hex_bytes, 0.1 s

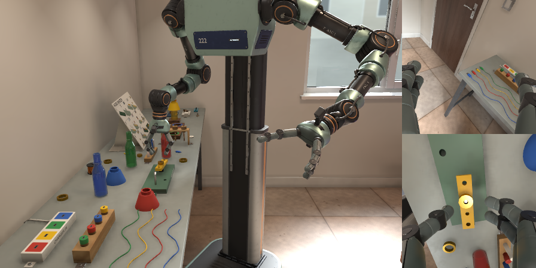R -191 462 1310, -6 100 -2, -99 -6 14, 43, tips 0 -30 146, 12 30 146, -12 30 147. L 204 276 748, -79 29 -54, -61 -32 73, 126, tips 0 75 145, 12 -74 147, -12 -74 147. Base. Camera 577, -1 28 96, 100 2 0

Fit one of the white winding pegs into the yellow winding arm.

83487572F796858669A86800800800800800800800800800800800800800800800000800800800800800800800800800800800800
